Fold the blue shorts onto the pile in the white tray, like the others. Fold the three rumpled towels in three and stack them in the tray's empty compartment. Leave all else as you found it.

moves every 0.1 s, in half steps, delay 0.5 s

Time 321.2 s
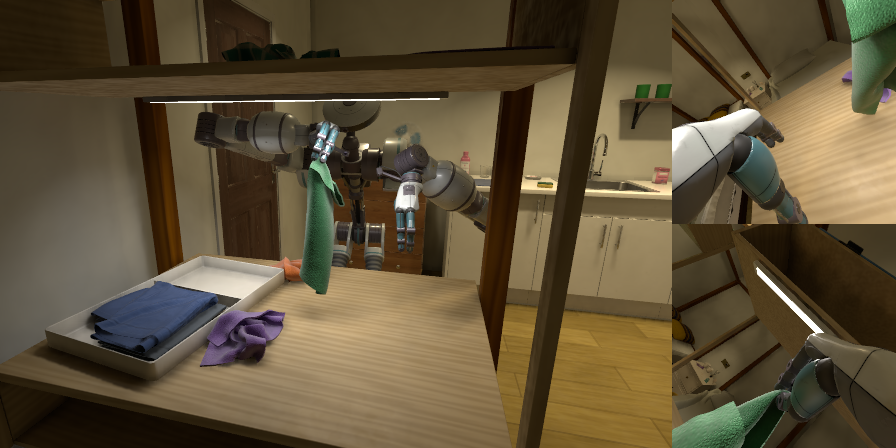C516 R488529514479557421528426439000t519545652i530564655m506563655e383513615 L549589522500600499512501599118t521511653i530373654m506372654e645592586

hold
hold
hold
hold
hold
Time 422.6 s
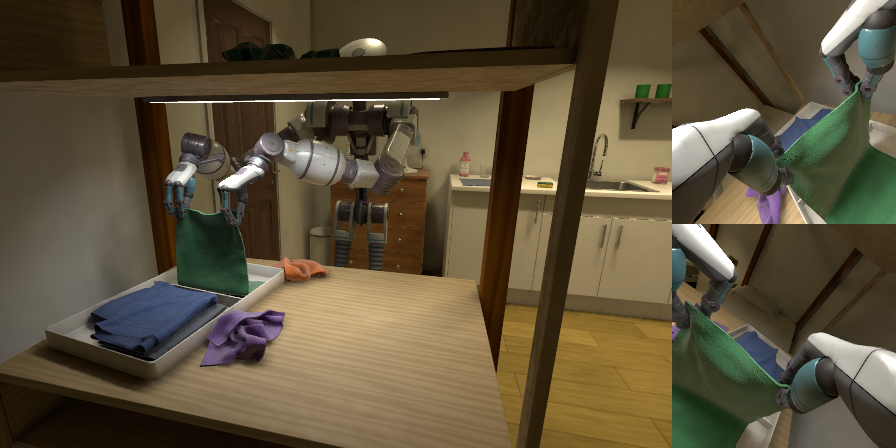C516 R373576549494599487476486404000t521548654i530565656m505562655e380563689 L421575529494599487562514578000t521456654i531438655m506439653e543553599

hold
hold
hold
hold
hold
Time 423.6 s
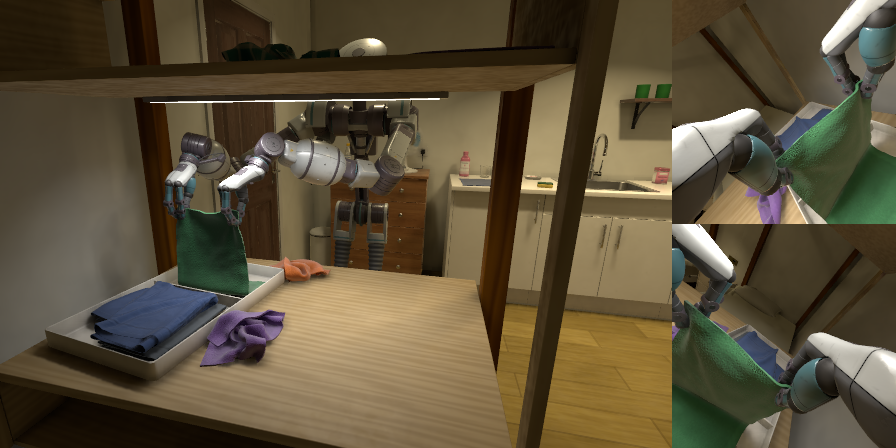C516 R373576549494599487476486404000t521548654i530565656m505562655e380563689 L421575529494599487562514578000t521456654i531438655m506439653e544553599

R504512504501500499500 L503512506501500499500
R507524507503500497500e497502508 L507524510503498497500
R508530509503500497500 L509532513503498497500
R508528509503500497500 L508528512e513512502
R509528510 L509526513501500499500
R509528513503498500500 L512528513504498499500
R509526516503498500500 L512530516
R509524516 L511526517
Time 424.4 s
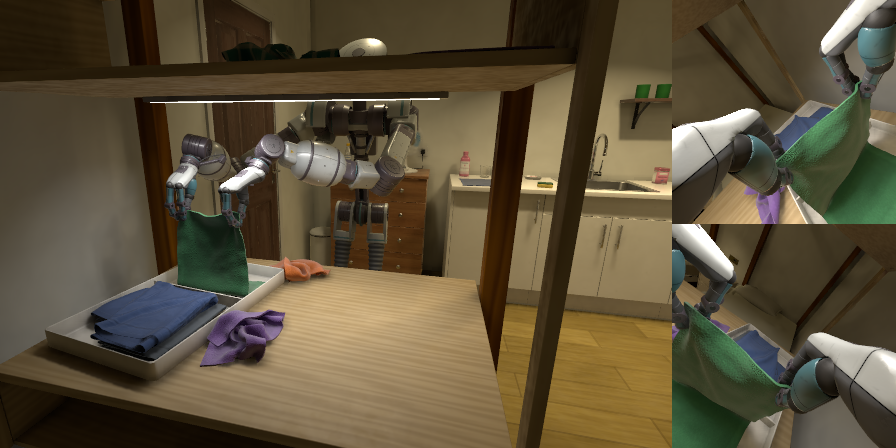C516 R374580550495599488476488404000t521548654i530565656m505562655e380564690 L422579530495599489561512578000t521456654i531438655m506439653e545556600

R511524517501500499500 L509522519501500499500
R511524517 L510522520503500497500
R510524520503498497500 L512522522
R510522520 L512524522503498500500
R509522522503500500500 L509522522503498500500
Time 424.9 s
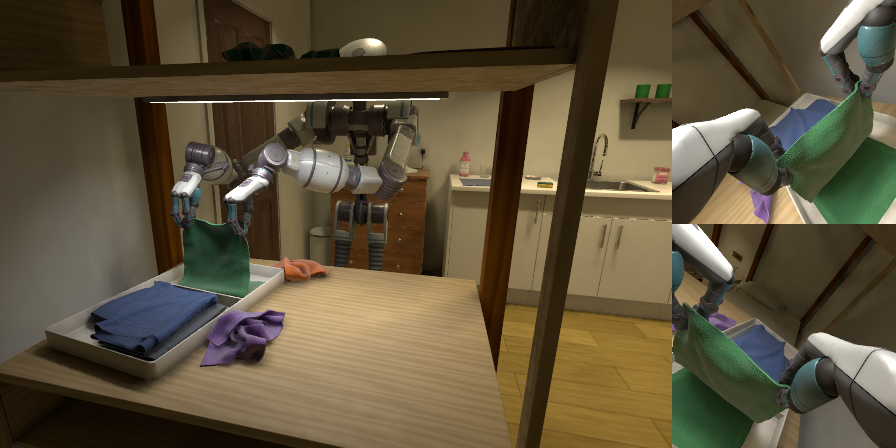C516 R377587553496599490476490403000t521548654i530565656m505562655e380566694 L425586534496599490561510579000t521456654i531438655m506439653e548560601

R509522524503500500500 L508522523
R509520524 L508520523501500499500
R506522524501500499500 L509520524503500497500
R508520523503500497500 L509520524
R509520524504500499500 L509520524
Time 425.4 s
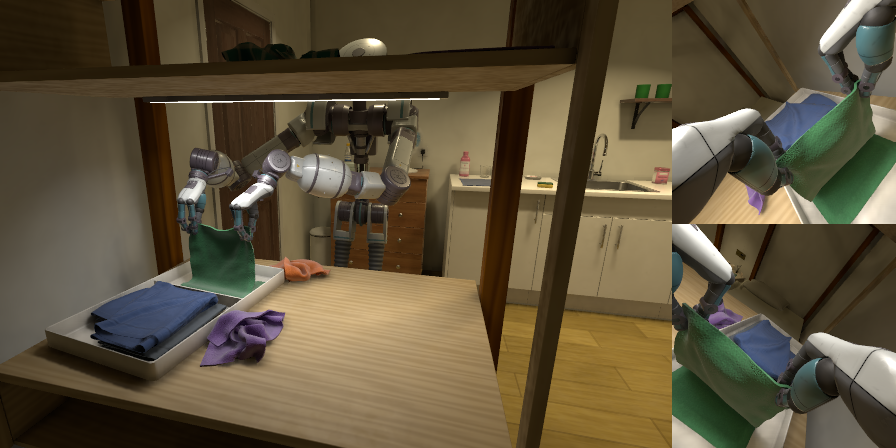C516 R379592558498600492477491403000t521548654i530565656m505562655e380568698 L427591539497600492560508579000t521456654i531438655m506439653e551564603

R510518526 L509520524503500500500
R510520526503500500500 L510518526504500499500e514510503
R510520526503500497500 L510520526504500499500
R509518524503500497500 L509518524503500497500
R508522523504500499500 L509522524504500499500
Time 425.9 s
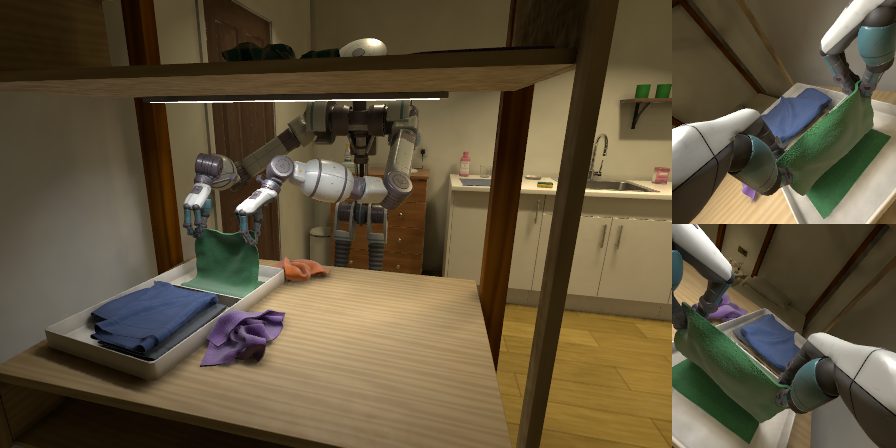C516 R381598564498600494477493403000t521548654i530565656m505562655e379569704 L429597545498600494560506580000t521456654i531438655m506439653e554568605

R508522520504500499500 L506520521504500499500
R509524522506500497500 L508522520506500497500
R508524520506500497500 L508524520506500497500
R502524509506500497500 L504526510506500497500
R499528499509500498500 L499528499507500496500
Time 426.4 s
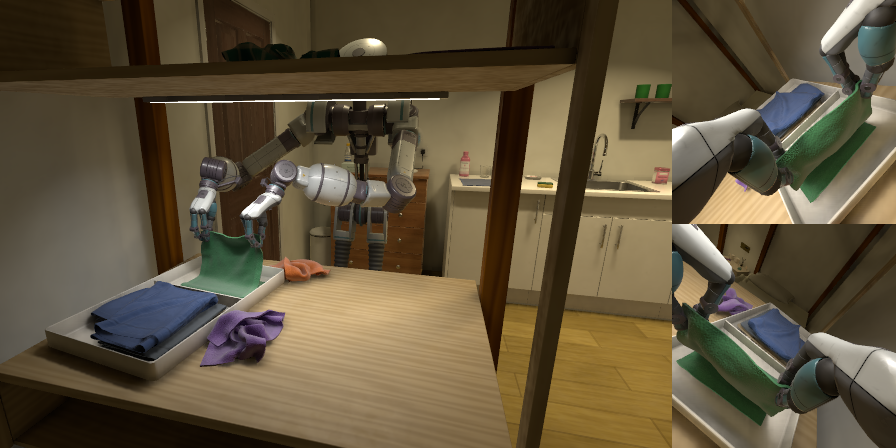C516 R384603571499600496477496403000t521548654i530565656m505562655e378570710 L432602552499600496560504580000t521456654i531438655m506439653e557572607

R495530488509500498500 L495528488509500498500
R494528481509500498500 L494528481509500498500
R492524477507500496500 L494526479509500498500
R492522477507500496500 L492522477509500498500
R492522477509500498500 L490522477506500497500
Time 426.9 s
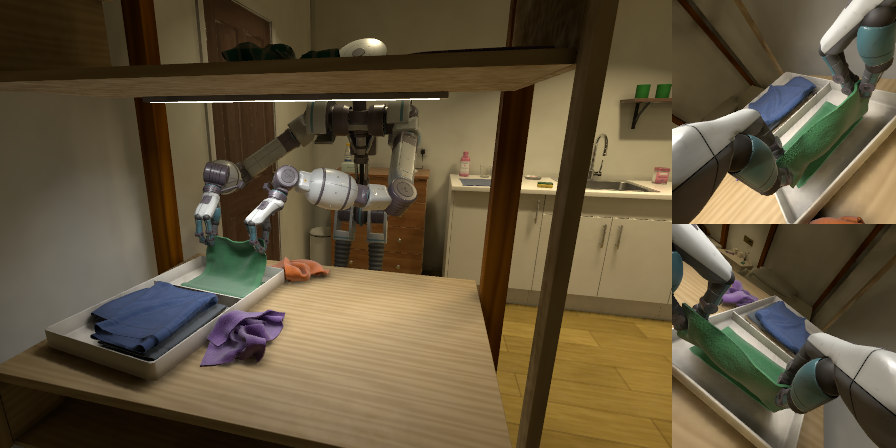C516 R386610576501600501477501403000t521548654i530565656m505562655e379572713 L434609557501600501560499580000t521456654i531438655m506439653e558576609

R491522476507500499500 L490522477506500497500
R490518471504500499500 L490520474506500497500
R491520473506500497500 L491520473506500497500
R491518473506500497500 L490518474504500499500
R490518474504500499500 L491518473504500499500
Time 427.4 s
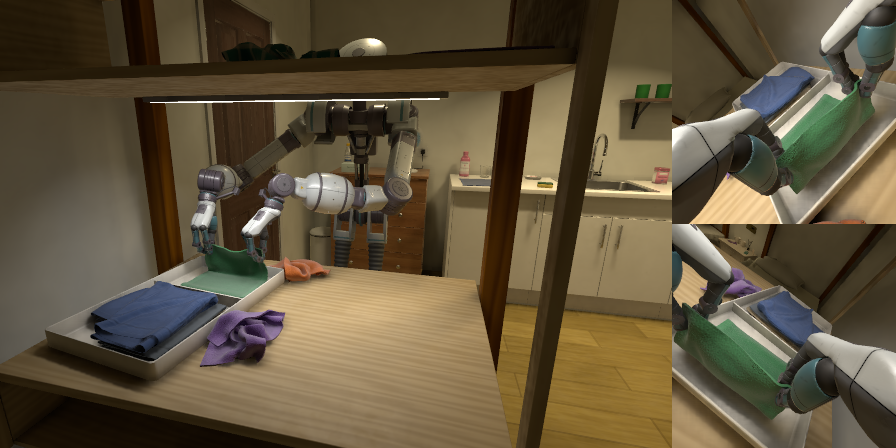C516 R384617571504600509477509403000t521548654i530565656m505562655e382573704 L432615552504600509560491579000t521456654i531438655m506439653e552574609

R490518474504500499500 L490518474504500499500e475478493
R490518474506500497500 L490520474506500497500e475468488
R491518473507500499500 L491520473506500497500e477462483
R491520473507500499500 L490520474507500499500e474458483
R491520473506500497500 L490518474507500499500e469456487
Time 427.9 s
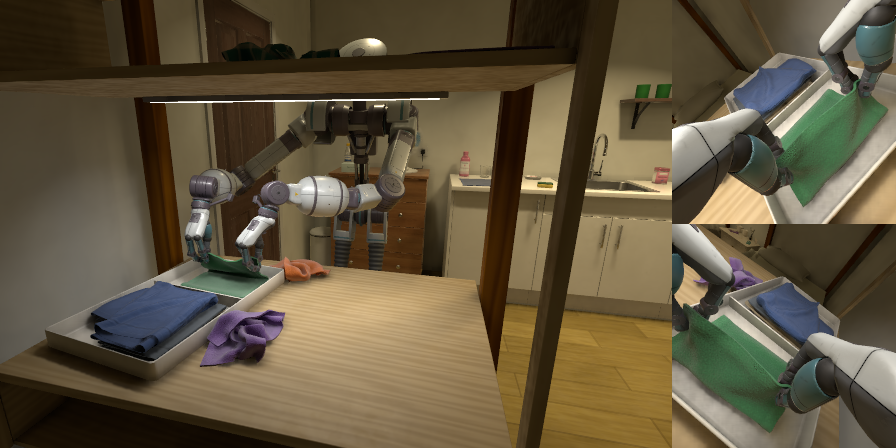C516 R382621565506599514477515404000t521548654i530565656m505562655e385574696 L430620546506599514560485579000t521456654i531438655m506439653e546571609

R490518474504500499500 L493518474506500497500e463458493
R491518473504500499500 L490518474504500499500e458458498
R491520476504500499500 L490520477504500499500e453460502
R494512484504500499500 L494512484e469474502
hold
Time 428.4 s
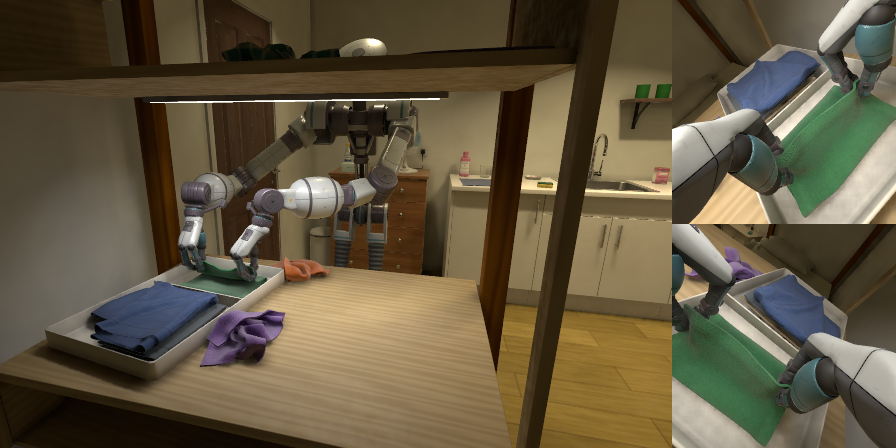C516 R379626558508598520478521405000t521548654i530565656m505562655e389573686 L427625540508598520560480578000t521456654i531438655m506439653e539562606

L501498499
hold
hold
R500502500
hold
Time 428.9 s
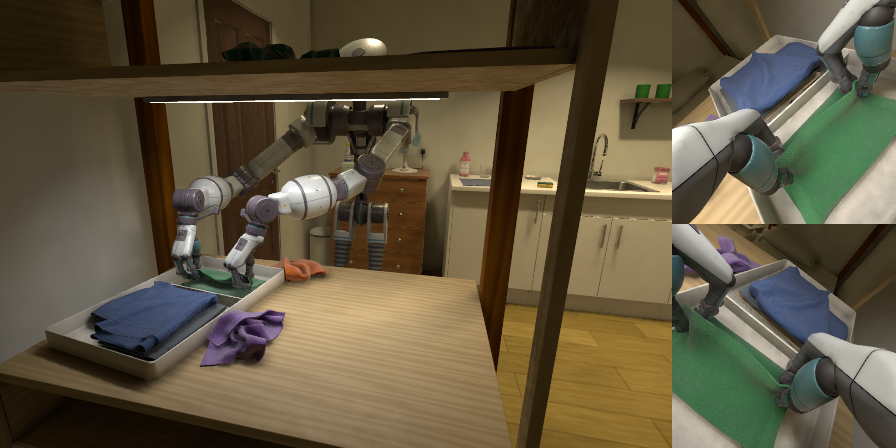C516 R377631552510596525478526406000t521548654i530565656m505562655e393571676 L425630534510596524559475577000t521456654i531438655m506439653e528552605

R500502500
hold
hold
R500500500t504533486i498479491m501492495 Lt504469487i498519491m501506496
Rt502513494i499496497m501505498 Lt502487494i499502498m500493499
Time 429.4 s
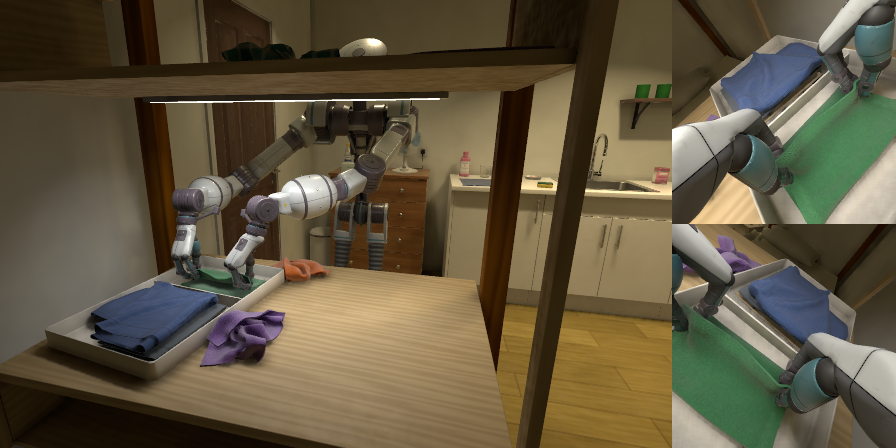C516 R377631553510596524478526406000t521548654i530565656m505562655e393571676 L425630534510597524559475577000t521456654i531438655m506439653e529552605

Rt500489498i498515499m501520499 Lt501508499i500484500m500479501
Rt499480499i499521499m501517500 Lt501516500i500478501m500484500
Rt500477500i499521499m500520501 Lt501519501i500479500m500481501
Rt500487501i499511500m500510501 Lt500511501i500487500m500490501
Rt500497500i499503500 Lt500503500i500496499m500495501
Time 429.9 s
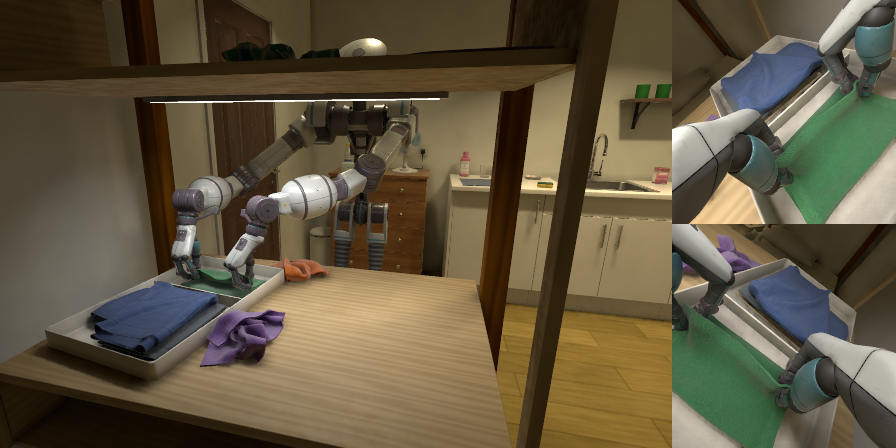C516 R377631553510596524478526406000t522548654i532565656m505562655e393571676 L425630534510597524559475577000t521455653i530437655m506438653e529552605

Ri500499500
Lt500499500
hold
hold
hold
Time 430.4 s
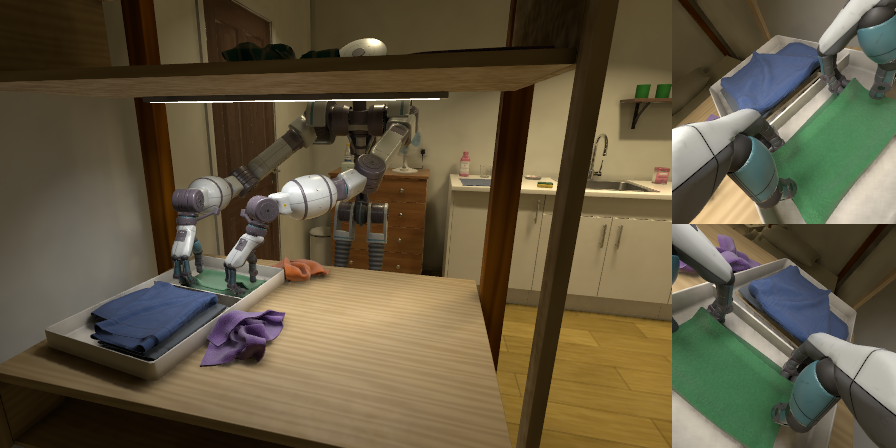C516 R377631553510596524478526406040t521528653i529588655m506587655e393571676 L425630534510597524559475577039t521472653i530413655m506413654e529552605

hold
hold
R500498500
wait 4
R499488496494500503500 L497488494496500501500e509492492
R496476490490500504500 L496476490493500504500e521484481
R495470488488500505500 L496468487490500504500e525478477
R496470490488498505500 L498470489488500505500e528484480
R497462497484498506500 L500462494486500508500
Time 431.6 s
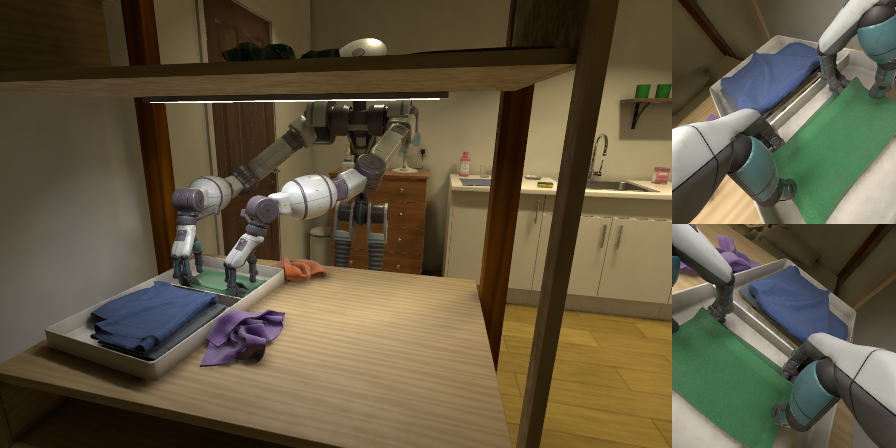C516 R377631553510596524478526406038t521529653i530587654m506587655e393571676 L425630534510597524559475577037t522471653i530413654m506413654e529552605

R497450506481500506500 L506450503483500508500
R501446513480502508500 L510444507480500508500
R504444516480500508500 L511444512480500508500
R505438520484500506500 L519438512484500506500
R507434526487502504500 L528432515490502504500e565480476
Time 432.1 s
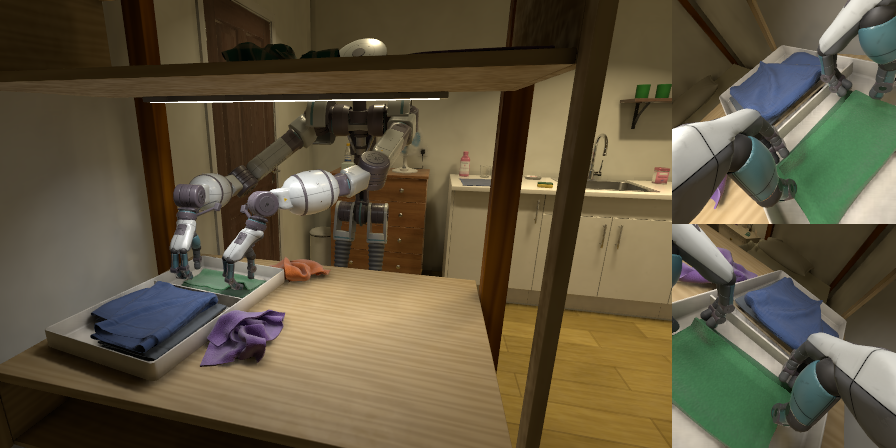C516 R376625550506599516478517404038t521529653i530587654m506587655e390571680 L424623531506599516560484578037t522471653i530413654m506413654e536548600

R510428532491502502500 L536426516493502504500e565474476
R514428536494502503500 L539424519493502504500e565476479
R514424536494502503500e472478537 L542426519494502503500e562478481
R514432533493502501500 L538430517494502503500e553476484
R508454520 L522454509e533482491
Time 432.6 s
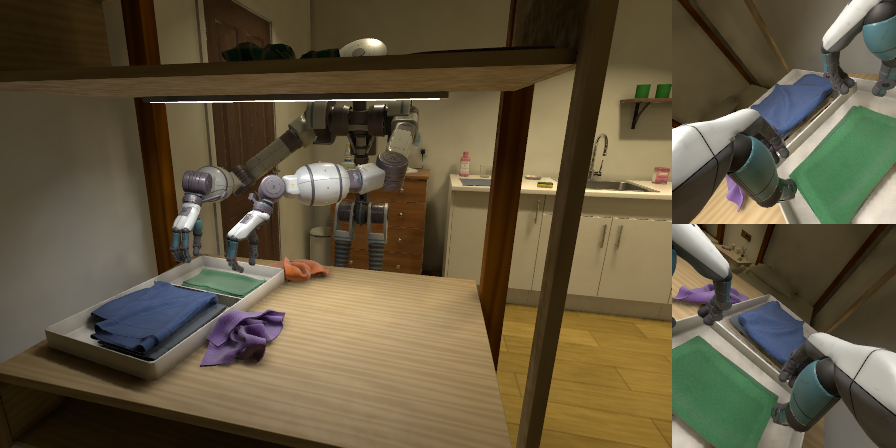C516 R376611552500600500477500403038t521529653i530587654m506587655e386572690 L427610533500600500560500580037t522471653i530413654m506413654e550548595

R501484507500500500500 L508482503e509492498
R499504499
hold
hold
hold
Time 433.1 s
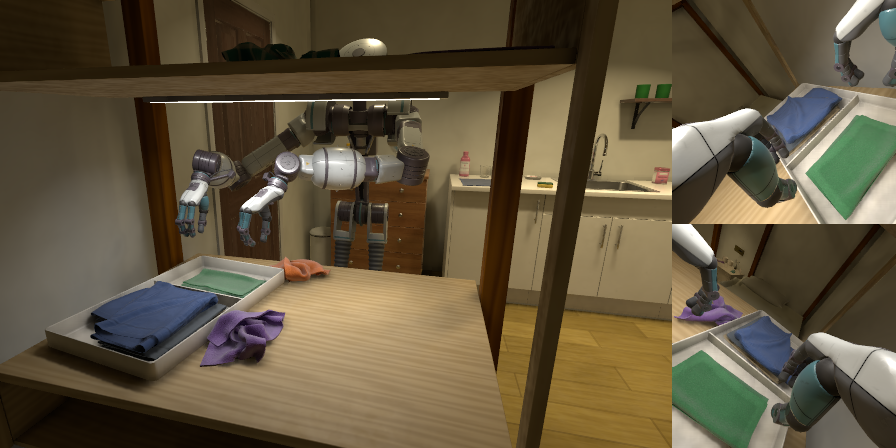C516 R380590561496600491475491404038t521529653i530587654m506587655e378567701 L437589537496600492562509578037t521471653i530413654m506413654e568541590

hold
R501498501 L499498501
L500498500
hold
L500500500
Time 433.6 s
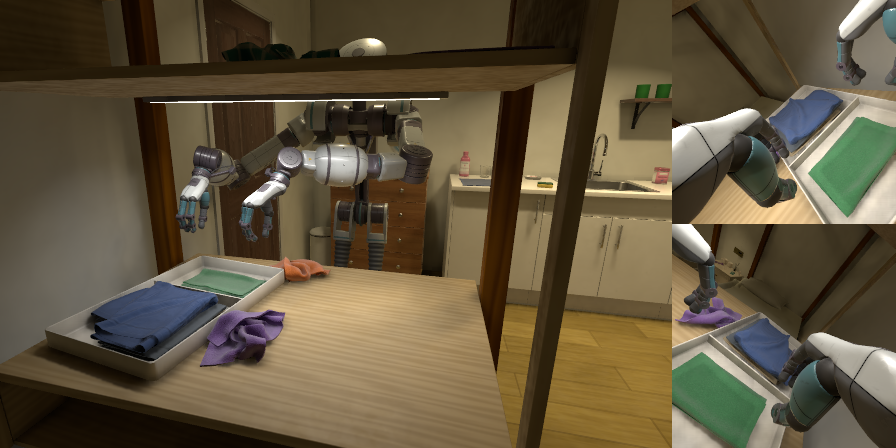C516 R380590561497600492475491403038t521529653i530587654m506587655e378567701 L437589537497600493562508578037t521471653i530413654m506413654e568541590

hold
R516502512500498500500t500496500i500504500m500504499 L518502511t500504500i500496500m500496500
R544508533501496499500t500493500i500507500m500507499 L550508528501500499500t500507500i500493500m500492500
R567512549504494499500t500490500i500510500m500510500 L575512540503498497500t500510500i500490500m500490500
R576510555504492499500t500491500i500508500m500509500 L584510547504496499500t500509500i500491500m500491500
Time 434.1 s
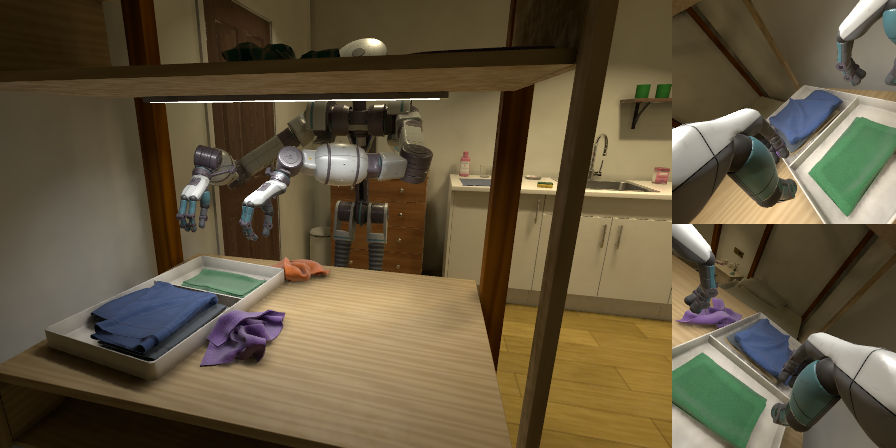C516 R380590561497600492475491403038t521529653i530587654m506587655e378567701 L438588538497600493562508578037t521471653i530413654m506413654e568541590

R576512555504492499500i500505500 L583508546e583508505
R574516557504492499500m500502500 L582512547504498499500e583504508
R573516555506492497500 L580514546506498497500
R573514553506492497500 L580512546506498497500
R574516554506492497500 L582512544506496497500
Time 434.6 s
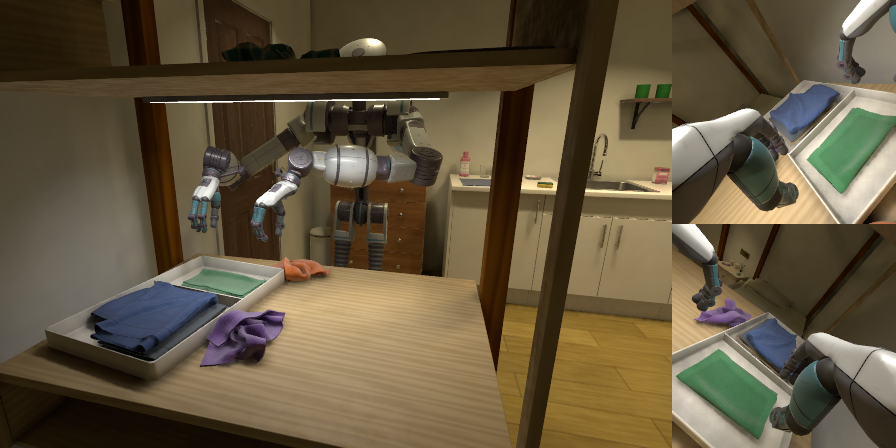C516 R392592570497600493479493402057t521519653i530597654m506597654e378568708 L450590545498600494561507579057t521480653i530403654m506403654e582544590

R576516555504492499500 L582512547506496497500
R574512554504492499500 L582510547506498497500e577498519
R574514554506492497500 L582512547506498497500e577494522
R558512542506492497500 L564510534
R527504521 L532506517
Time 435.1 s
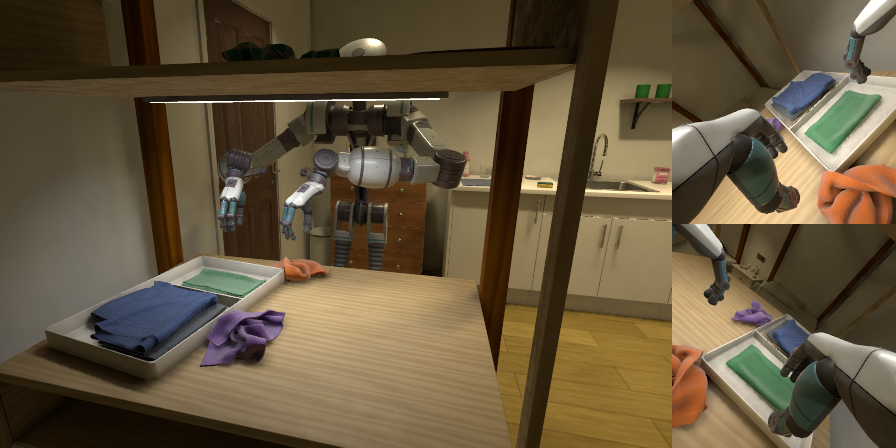C516 R409595583499600496485496401062t521517653i530599654m506599654e377570715 L469593556498600496559504580062t521483653i530401654m506401654e599546593

R504502504
hold
hold
hold
R511508500496512501500t500503500i500498500m500499500 L523492495496504504500
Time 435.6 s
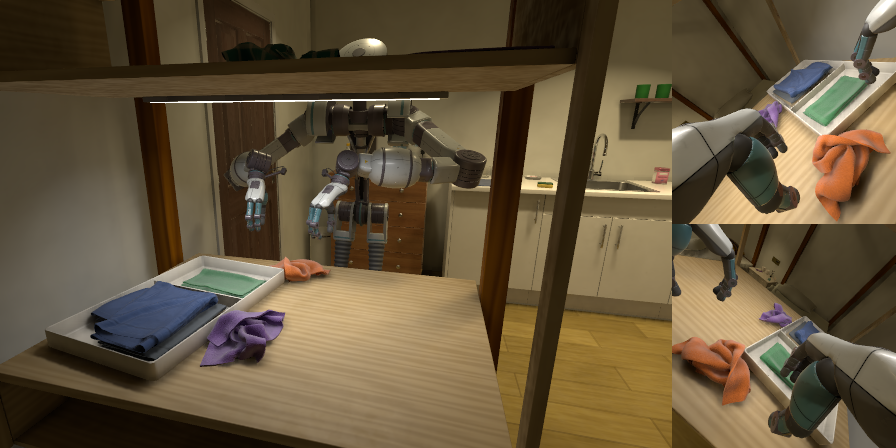C516 R427598596500600499492499400062t521517653i530599654m506599654e378572722 L489596567499600499557501582062t521483653i530401654m506401654e619547598

R518516502490524504500t500502500i500499500m500500501 L542486489490506507500
R524520502488530505500t501508500i500496500m500498500 L552486485488508508500
R525518501488530505500t500501500i500499500m500499500 L550486487490510509500
R523520501488530505500t500501500i500499500m500498499 L550486484490510509500
R521520499488530505500i500499500m500498500 L547484484490510509500e568482533
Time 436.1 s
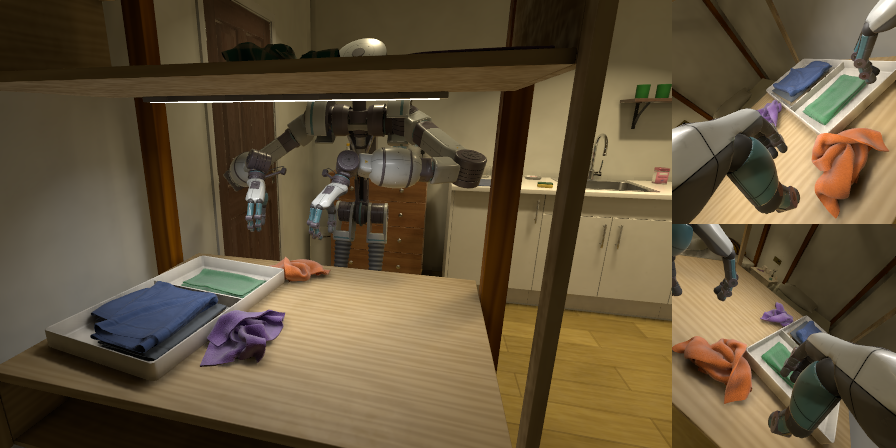C516 R427599596500600499489499401061t521517653i530599654m506599654e379573722 L489596566499600499558502581062t521483653i530401654m506401654e621546599

R523520501488530505500i500499500m500498500 L549486485490510509500e565480532
R523520501488530505500 L549486485490510509500e564480534
R523522501488530505500 L550488487490508509500e561484536
R524522497488530505500 L547484484490508509500
R524530494490530507500 L542488486491510511500
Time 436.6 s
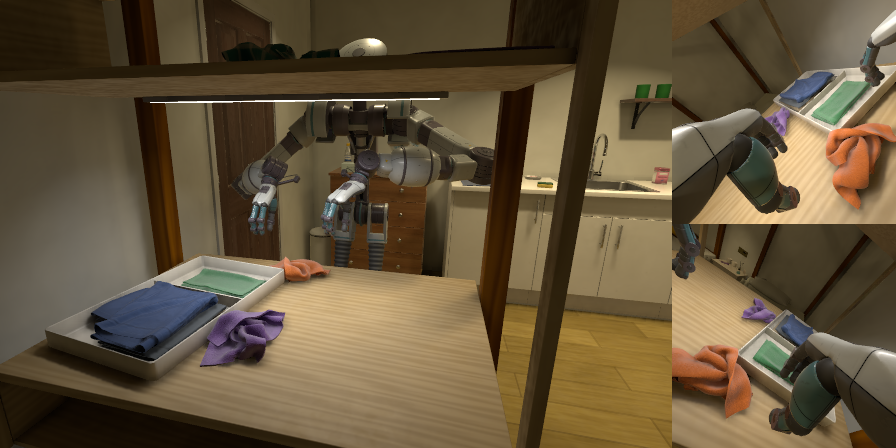C516 R432604596495599489464488408055t522521653i530596654m506597654e388585722 L502591562491599489564515575062t521483653i530401654m506401654e639543607

R524538491493530510500e559544476 L536490486493512510500
R525540488492530512500e561540471 L535490484493512510500
R526540487491530511500e563540471 L535490484493512510500
R527542488491530511500e565538473 L536492486493512510500
R527542488491530511500 L534490487493512510500
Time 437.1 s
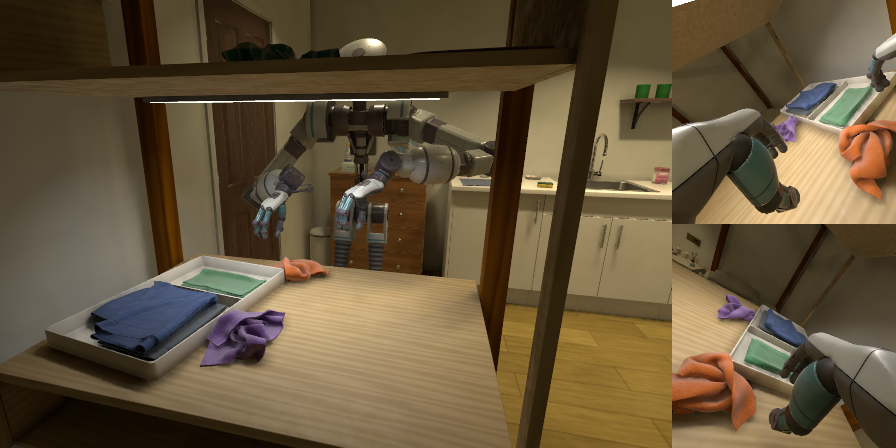C516 R438610595487597482441478422054t522521653i530595654m506596654e402598720 L514588558481596481568527568062t521483653i530401654m506400654e654539616

R526538487491530511500 L533486486493512510500
R525538488493528510500 L532492487494510508500
R514524492 L520496492497506506500
R506508497500506503500 L507498496
R497500500
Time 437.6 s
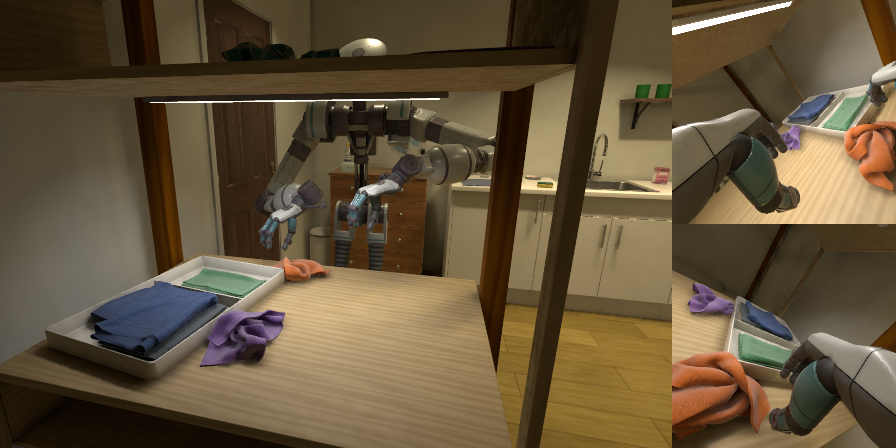C516 R443619593475595480427467440054t522521653i530595654m506596654e414606714 L522585554472593477572536559062t521483653i530401654m506400654e662535622

R499500501500500500500
R500500500
hold
R501502499
L500502500
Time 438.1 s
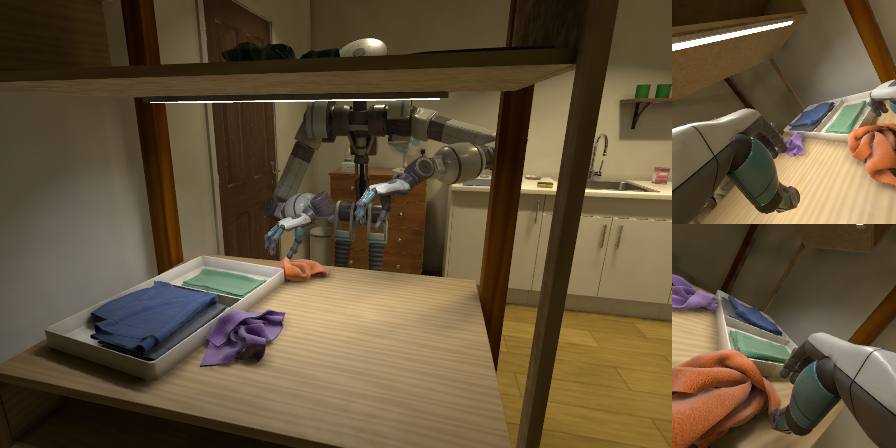C516 R447625591466592480420461454054t522521653i530595654m506596654e427611709 L527583552466591475574542553062t521483653i530401654m506400654e668530627

R499502499 L500502500
hold
hold
hold
R500512500
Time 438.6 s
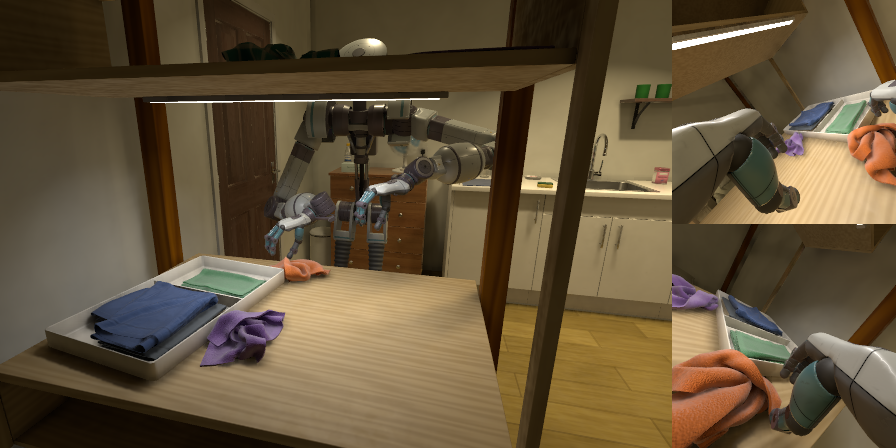C516 R447625591466592480420461454054t522521653i530595654m506596654e427611709 L527583552466591476574542553062t521483653i530401654m506400654e668530627

R497524500
R496532498
R493530498e495498507
R492528497
R489522494
R483514491
